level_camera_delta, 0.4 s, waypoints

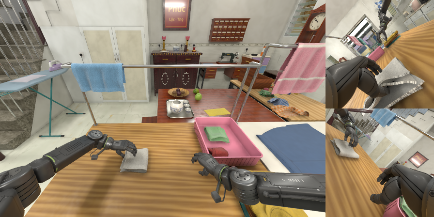R 154 500 310, -19 91 36, -43 -41 81, 36, tips 13 15 105, 18 63 105, 3 63 105, -11 64 102, -23 65 91. L -176 555 407, 45 89 0, -89 45 0, 43, tips 12 -11 105, 17 -66 105, 3 -67 105, -11 -65 103, -24 -66 93. Base. Head 0 32. Camera 1380, 0 53 85, 100 0 0

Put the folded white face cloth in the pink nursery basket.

R500500500500500500499t500500500i500500500m500500500r500500500l500500500 L493492500500500500501t500500500i500498500m500498501r500497499l502497499 B500500500 E500500
